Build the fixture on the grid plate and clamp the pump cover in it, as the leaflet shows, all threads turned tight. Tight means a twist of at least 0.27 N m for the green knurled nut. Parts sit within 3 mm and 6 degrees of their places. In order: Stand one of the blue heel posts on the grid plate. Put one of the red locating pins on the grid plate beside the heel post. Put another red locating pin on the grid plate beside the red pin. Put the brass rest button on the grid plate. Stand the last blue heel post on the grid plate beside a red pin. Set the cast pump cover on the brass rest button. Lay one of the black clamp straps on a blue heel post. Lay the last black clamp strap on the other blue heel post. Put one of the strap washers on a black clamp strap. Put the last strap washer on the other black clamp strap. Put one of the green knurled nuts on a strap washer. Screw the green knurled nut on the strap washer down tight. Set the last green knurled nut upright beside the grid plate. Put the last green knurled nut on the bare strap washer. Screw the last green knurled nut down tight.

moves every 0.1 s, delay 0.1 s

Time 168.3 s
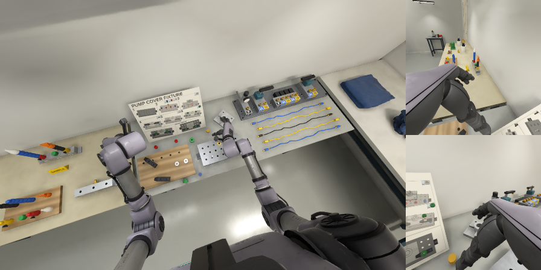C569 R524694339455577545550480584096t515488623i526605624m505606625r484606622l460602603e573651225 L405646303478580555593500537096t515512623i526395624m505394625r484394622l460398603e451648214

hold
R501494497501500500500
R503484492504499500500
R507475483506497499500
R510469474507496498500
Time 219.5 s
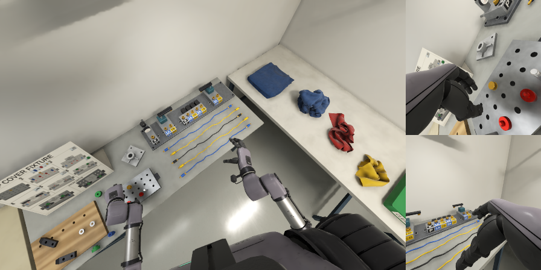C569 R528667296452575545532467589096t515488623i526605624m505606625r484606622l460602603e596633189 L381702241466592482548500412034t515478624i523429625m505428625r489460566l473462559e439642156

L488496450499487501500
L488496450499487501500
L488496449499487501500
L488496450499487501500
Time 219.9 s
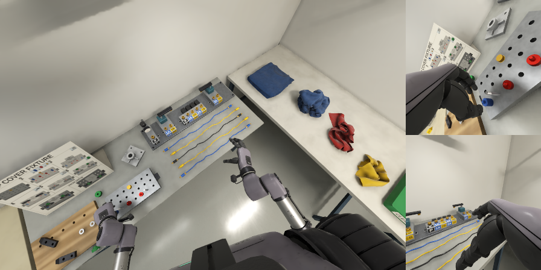C569 R528667296452575545532467589096t515488623i526605624m505606625r484606622l460602603e596633189 L376700219469592475564500423034t515478624i523429625m505428625r489460566l473462559e430630140

L488497450500487501500
L489503455500488501500
L490510461499490500500
L494517475499493500500
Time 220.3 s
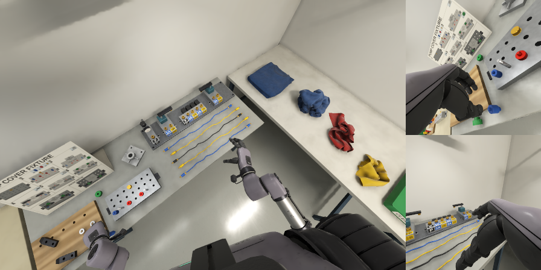C569 R528667296452575545532467589096t515488623i526605624m505606625r484606622l460602603e596633189 L371701198473591469577501436034t515478624i523429625m505428625r489460566l473462559e420615130

L498520491
L501515499
L500505500
hold
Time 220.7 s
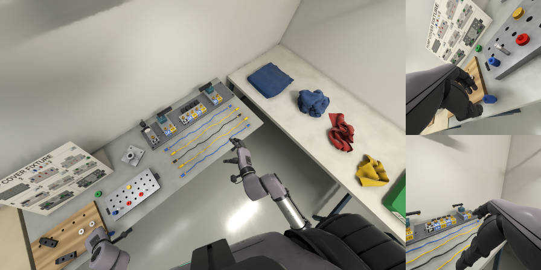C569 R528667296452575545532467589096t515488623i526605624m505606625r484606622l460602603e595633188 L371707193475591468579500439034t515478624i523429625m505428625r489460566l473462559e422616130

hold
hold
hold
hold
L501508500
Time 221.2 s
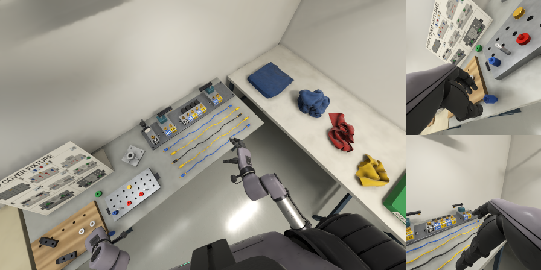C569 R528667296452575545532467589096t515488623i526605624m505606625r484606622l460602603e595633188 L370707193475591468579500439034t515478624i523429625m505428625r489460566l473462559e422616130

L502516500
L502519501
L501519500t500499500i500501500m500502500
L500517500t500495500i500504500m500505500
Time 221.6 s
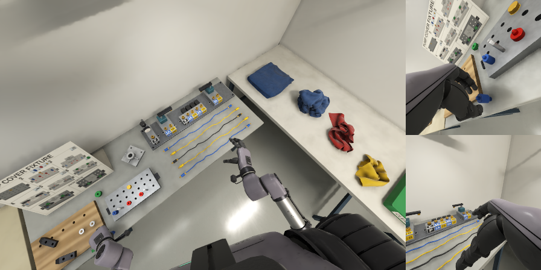C569 R528667296452575545532467589096t515488623i526605624m505606625r484606622l460602603e595633188 L371713194475591468579500439034t515478624i523429625m505429625r489460566l473462559e426621132

L500515500501500499500
L500509500t500496500i500504500m500505500
L500503500500500500500t500496500i500504500m500505500
Lt500496500i500504500m500505500
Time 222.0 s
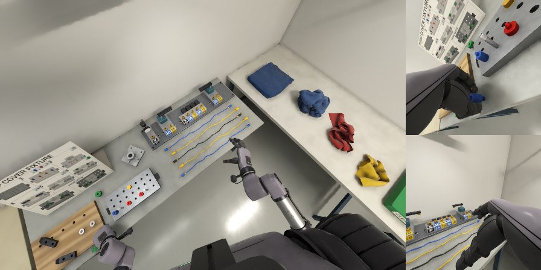C569 R528667296452575545532467589096t515488623i526605624m505606625r484606622l460602603e595633188 L371719194475592468579500439024t515473624i522433625m505434625r489460566l473462559e429625135

Lt500496500i500504500m500505500
Lt500496500i500504500m500505500
Lt500501500i500504500m500500499
Li500504500m500499499
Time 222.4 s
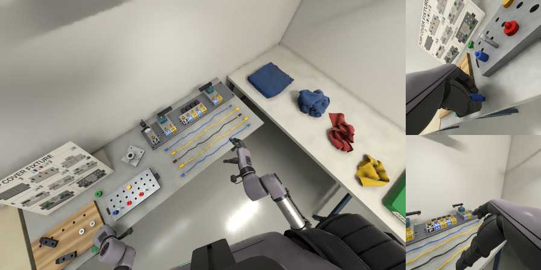C569 R528667296452575545532467589096t515488623i526605624m505606625r484606622l460602603e595633188 L371718194475591468579500439017t515470625i522438625m505438626r489460566l473462559e429625135

Li500505500
Lt501491498i500501499m500505499r500500499
Lt501485496i500503498m500508498r500500497l500500497
L500498500t501488497i500501499m500505499
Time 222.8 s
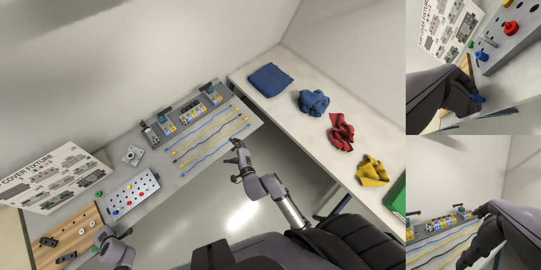C569 R528667296452575545532467589096t515488623i526605624m505606625r484606622l460602603e595633188 L371718194475591468579500439016t515471624i522440625m505438625r489460566l473462559e429625135

L500487500t501489497i500503499m500506498r500500497
L502477502499501499500t500488497i500505499m500508497r500500497l500500498
L512475509497507496500l500500498
L523479517495512494500t501486496i500506498m500509496r500500497l500500498
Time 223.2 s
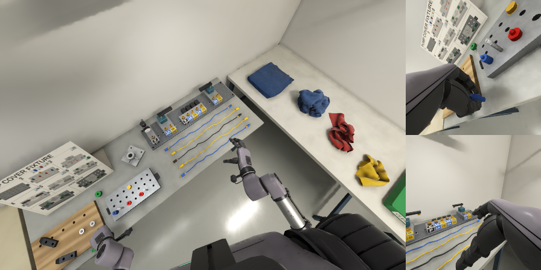C569 R528667296452575545532467589096t515488623i526605624m505606625r484606622l460602603e595633189 L372712194476591467578498437015t515469624i522440625m505438626r489460562l473462556e427622132

L529485521494515492500t501484495m500510496r500500497l500500498
L530490524494517492500t501482494i499507497m500511495l500499498
L529492525496518492500r500499497l500499498
L529493526497518493500l500499498
